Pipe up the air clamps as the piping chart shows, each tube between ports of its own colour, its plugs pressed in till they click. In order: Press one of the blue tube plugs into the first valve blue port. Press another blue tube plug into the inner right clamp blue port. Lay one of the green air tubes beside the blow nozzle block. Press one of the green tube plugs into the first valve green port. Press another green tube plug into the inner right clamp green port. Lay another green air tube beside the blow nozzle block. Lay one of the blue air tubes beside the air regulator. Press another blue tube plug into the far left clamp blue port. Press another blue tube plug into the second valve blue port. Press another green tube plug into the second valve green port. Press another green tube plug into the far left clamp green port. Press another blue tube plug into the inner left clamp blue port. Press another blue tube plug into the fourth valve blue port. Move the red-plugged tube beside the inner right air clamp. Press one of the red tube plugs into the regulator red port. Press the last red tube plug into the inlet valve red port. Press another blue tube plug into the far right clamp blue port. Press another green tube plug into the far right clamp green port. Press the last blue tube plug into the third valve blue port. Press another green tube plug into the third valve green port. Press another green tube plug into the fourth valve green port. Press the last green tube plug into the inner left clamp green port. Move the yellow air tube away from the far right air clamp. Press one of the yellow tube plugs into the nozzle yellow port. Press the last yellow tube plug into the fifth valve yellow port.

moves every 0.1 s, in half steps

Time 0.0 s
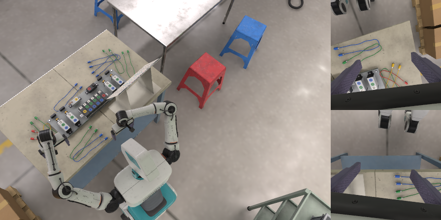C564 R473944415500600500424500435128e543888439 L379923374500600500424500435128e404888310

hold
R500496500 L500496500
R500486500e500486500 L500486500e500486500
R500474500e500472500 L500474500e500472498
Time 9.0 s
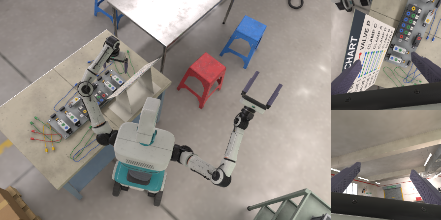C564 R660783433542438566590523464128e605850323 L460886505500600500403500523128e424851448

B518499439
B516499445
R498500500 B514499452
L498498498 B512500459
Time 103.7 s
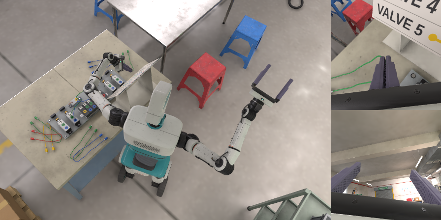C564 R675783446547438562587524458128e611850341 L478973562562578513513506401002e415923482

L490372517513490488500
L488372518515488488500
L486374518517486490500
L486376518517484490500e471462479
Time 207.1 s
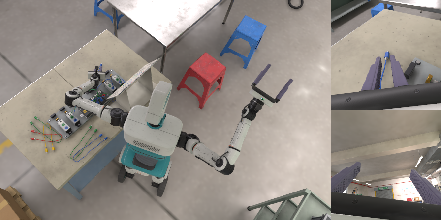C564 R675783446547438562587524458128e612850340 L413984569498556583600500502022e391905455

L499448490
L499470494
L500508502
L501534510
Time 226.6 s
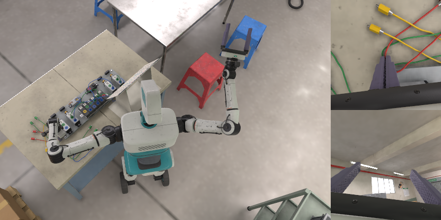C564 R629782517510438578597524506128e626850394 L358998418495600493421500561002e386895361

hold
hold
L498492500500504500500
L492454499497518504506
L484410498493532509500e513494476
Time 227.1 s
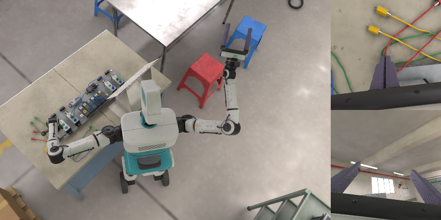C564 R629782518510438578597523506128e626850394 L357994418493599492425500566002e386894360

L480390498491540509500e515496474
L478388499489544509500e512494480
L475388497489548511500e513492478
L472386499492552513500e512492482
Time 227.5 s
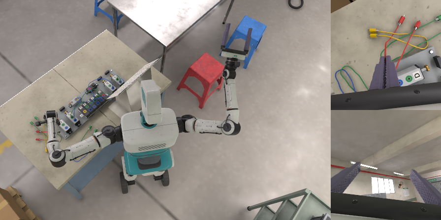C564 R629782518510438578597524506128e626850394 L353969418482598490450500587003e390893354

L471388497492554515500e514494480
L469392498494558517500e516492480
L468398502496562517500e519496473
L465404508498564516500e516496480
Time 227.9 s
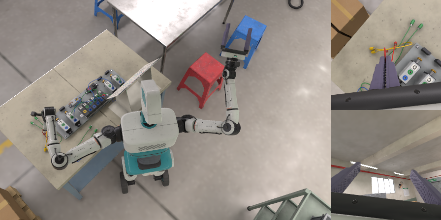C564 R629782518510438578597524506128e626850394 L346945418467594497492500600003e393891349

L460410519500566516500e507504491
L456418536500564514500
L451438562501556510500
L451460581501546506500
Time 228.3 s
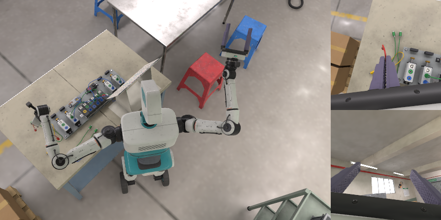C564 R629782517510438577597524506128e626850394 L337928425461591514537501593003e392892351

L469482556500526504500
L488494520
hold
hold
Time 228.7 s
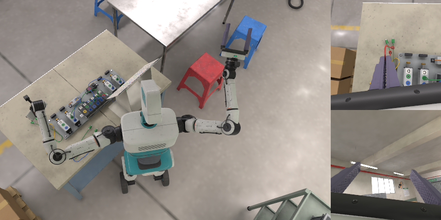C564 R629782517510438577597524506128e626850394 L333925433462590519548502588003e388893357

hold
hold
hold
hold
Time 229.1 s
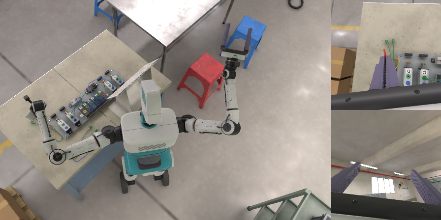C564 R629782517510438578597524506128e626850394 L333925433462590519548502588003e388893357

hold
hold
hold
hold
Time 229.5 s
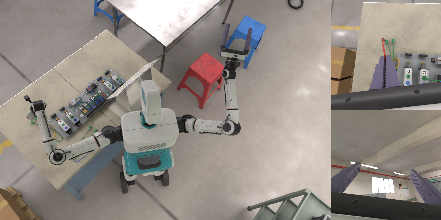C564 R629782517510438578597524506128e626850394 L333925433462590519548502588003e388893357

hold
hold
hold
hold
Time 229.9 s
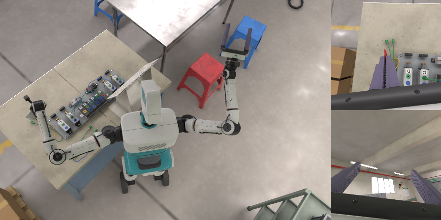C564 R629782517510438578597524506128e626850394 L333926433462590519548502588003e388893357

hold
hold
hold
hold
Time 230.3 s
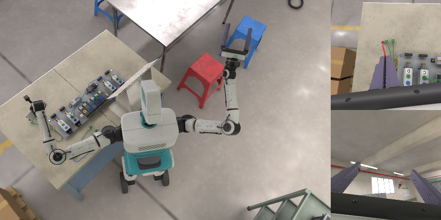C564 R629782517510438578597524506128e626850394 L333926433462590519548502588003e388893357

hold
hold
hold
hold
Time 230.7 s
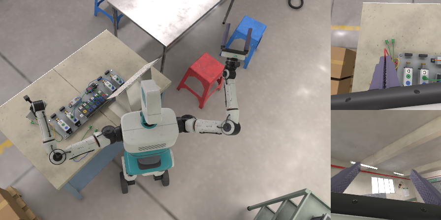C564 R629782517510438578597524506128e626850394 L333925433462590519548502588003e388893357

hold
hold
hold
hold
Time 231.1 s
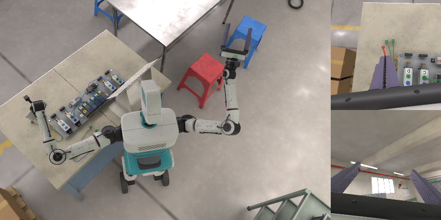C564 R629782517510438578597524506128e626850394 L333925433462590519548502588003e388893357

hold
hold
hold
hold
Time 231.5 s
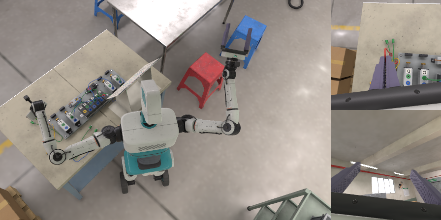C564 R629782518510438578597524506128e626850394 L333926433462590519548502588003e388893357

hold
hold
hold
hold
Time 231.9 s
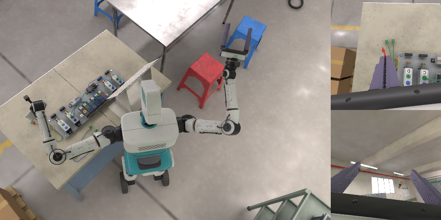C564 R629782517510438578597524506128e626850394 L333926433462590519548502588003e388893357

hold
hold
L484498546500508502500
L465498595502516504500
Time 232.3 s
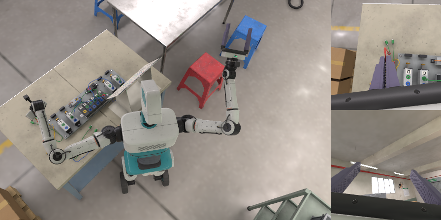C564 R629782517510438577597524506128e626850394 L331925436462590520550502587003e386893360

L464500617502512504500
L470500619505506507500
L476498618505502511500
L480498617508498513500
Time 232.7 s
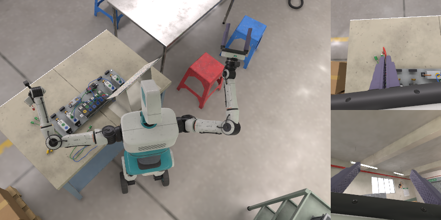C564 R629782517510438578597524506128e626850394 L325925462460588525555502583003e378898383

L483498621508496515500
L487498623510492517500e498518599
L491498622510492517500e508514596
L495500620510492517500e514510597
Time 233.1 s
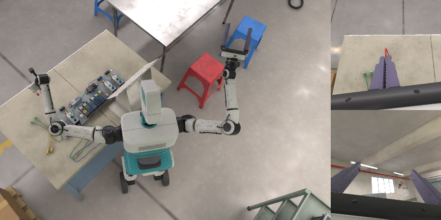C564 R629782518510438578597524506128e626850394 L322926488450582528551502586003e378903406

L499506621508492515500e524510598
L503506623508496515500e530504597
L511512622508500513500
L518520617507502511500
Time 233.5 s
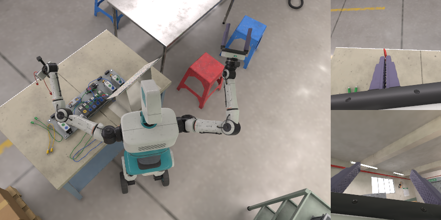C564 R629783518510438578597524506128e626850394 L323928514442576530548503587003e385904428

L528534609505504509500
L534548597505508505500
L528550565502506502500
L516544532
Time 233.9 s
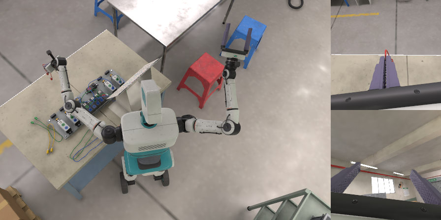C564 R629783518510438578597524506128e626850394 L329937534440573534552503586003e394906442

L505530511500502498500
L502522504
L502518500500500498500
L502518500
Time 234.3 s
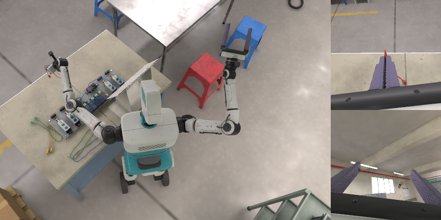C564 R629782517510438578597524506128e626850394 L330943536441574534552502585003e395908443

L502518498500500498500
L501518496
L501522494498498496500
L501524492498498496500
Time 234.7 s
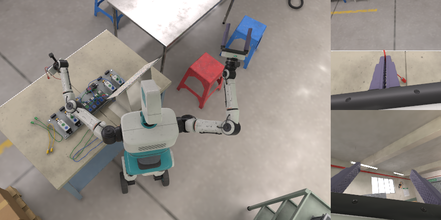C564 R629782517510438578597523506128e626850394 L330948535443575533552502586003e395910443

L501526490498498496500
L500528486498498496500
L501542478497494492500
L502556464495490489500
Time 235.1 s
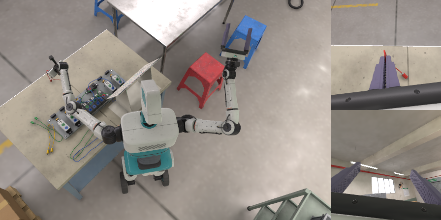C564 R629782517510438578597524506128e626850394 L331955532445578530549502587003e394912441

L503568439492482483500
L502574419491474477500
L505572407491468475500
L506566401493466473500
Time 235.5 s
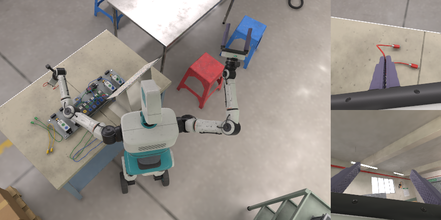C564 R629782517510438578597523506128e626850394 L331970515453587516533501594003e391917435

L504564399495466472500
L504566399495466474500
L506568399495468474500e479512444
L504568403497472476500
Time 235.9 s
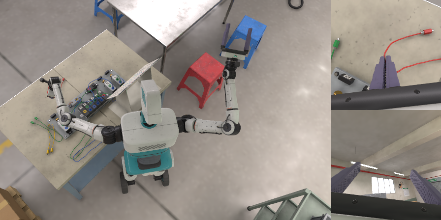C564 R629783518510438578597523506128e626850394 L332985493468595503508500600003e386921423

L503560411499480478500
L505550423500488480500
L502538437500492482500
L502530453500496486500
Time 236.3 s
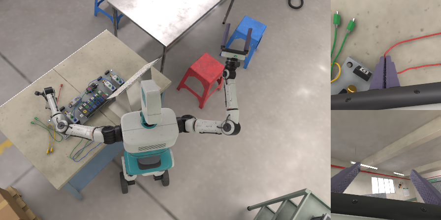C564 R629782517510438578597523506128e626850394 L333996476483599500497500600003e382923412

L501518474
hold
hold
hold
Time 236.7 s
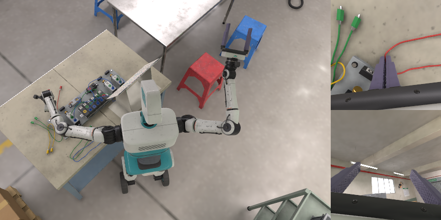C564 R629782517510438578597524506128e626850394 L333998473486599500496500600003e382923409

L500500500
hold
L500500500500500500519
hold
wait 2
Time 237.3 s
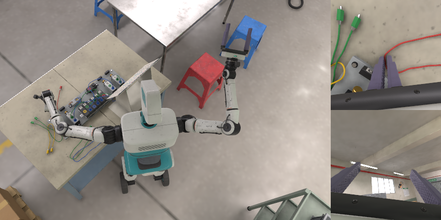C564 R629782518510438578597524506128e626850394 L333998473486599500496500600018e382923409

hold
hold
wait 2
L502484500500498500500
L504456500502492500500
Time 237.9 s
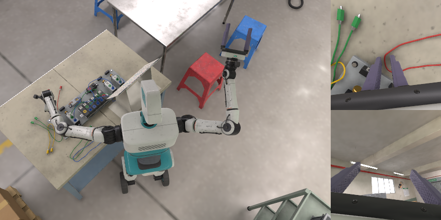C564 R629782518510438578597523506128e626850394 L333997473486599500496500600022e382923409

L504442500512472497500
L502450504523442493500
L503458508529422490500
L504458514529416488500
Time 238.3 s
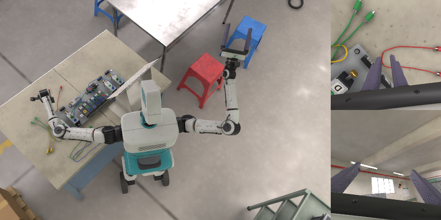C564 R629782517510438577597523506128e626850394 L334986474488599509459487590022e380918402

L506456517530416484500
L506454519530418480500
L507454523529418476500
L508458529529418474500e496482482
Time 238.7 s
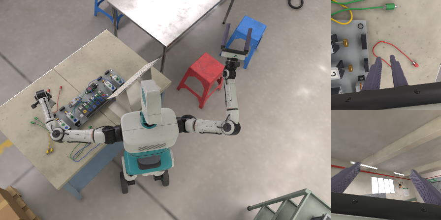C564 R629782517510438577597524506128e626850394 L335976478491596525412481544022e379914396

L508462533527420473500e498482484
L508466535526422469500
L509470539528422464500
L511474543527422460500
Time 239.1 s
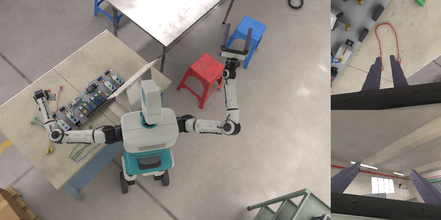C564 R629782517510438578597524506128e626850394 L337968486494591540401500483022e378912393

L512478545525424459500
L512484547525426455500
L512488545524426453500
L509494541522428449500
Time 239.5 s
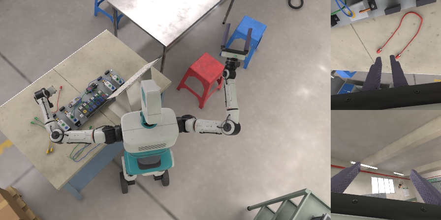C564 R629783518510438578597524506128e626850394 L340964496496584554432537437022e378913394

L509500537522430447500
L508506533519430443500
L507512527517430441500
L505516526517430440500e501504494
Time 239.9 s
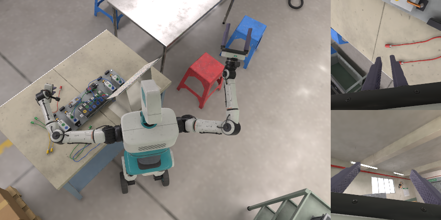C564 R629782518510438578597524506128e626850394 L341965503499577564493564423022e379916394

L505522522517432440500
L504522518515432438500
L504524516514434436500
L504522516514434436500
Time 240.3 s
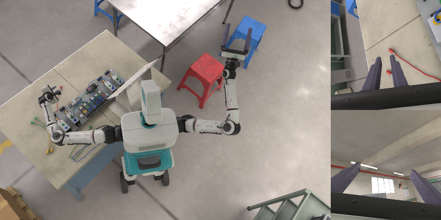C564 R629782517510438578597524506128e626850394 L342970507498569572559559445022e379917393

L501522512512434436500
L501522510512434436500
L501524508514434436500
L499526508515436438500
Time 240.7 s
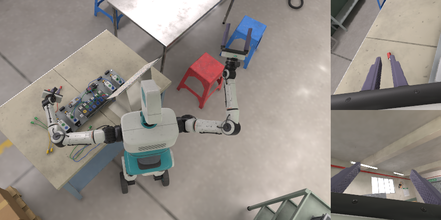C564 R629782518510438578597524506128e626850394 L343975510493564577597523490022e380919391

L499532508510452452500
L499538510505476475500
L499534510503492492500
hold
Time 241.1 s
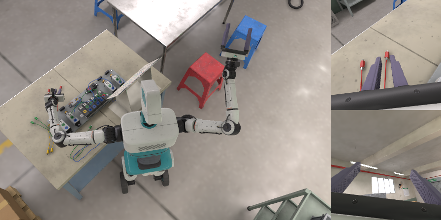C564 R629782518510438578597523506128e626850394 L343982512490561578599500513022e381923393

hold
hold
hold
L494520521500500500511
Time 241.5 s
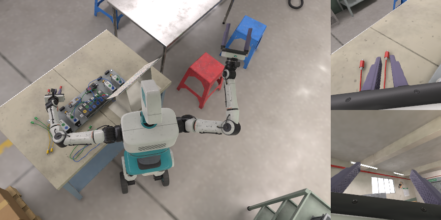C564 R629782517510438578597524506128e626850394 L343983512490561578599500513022e381923393

L493538541
L494544551
L494540547
L497534539
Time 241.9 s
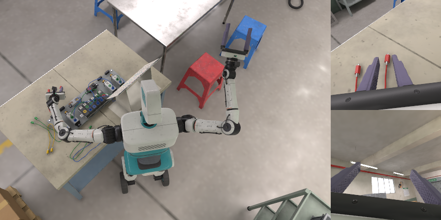C564 R629782518510438578597524506128e626850394 L341991521490561578599500513033e385934406

L496530531
L496526521
L499520510
L498514502
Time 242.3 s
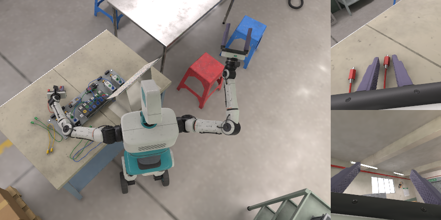C564 R629783518510438578597524506128e626850394 L341997526490561578599500513033e389938413

L500506500
hold
hold
L500506500498500500467
hold
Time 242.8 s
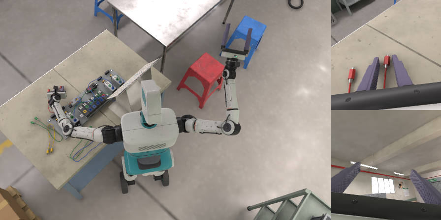C564 R629782517510438577597524506128e626850394 L341997526490561578599500513033e389938414

hold
hold
hold
hold
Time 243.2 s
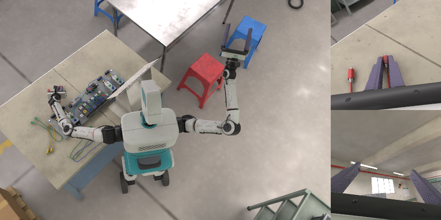C564 R629783517510438577597524506128e626850394 L341997526490561578599500513014e389938414

hold
hold
L498490498498502502500
L498462498497506504500
L508436501494520515500
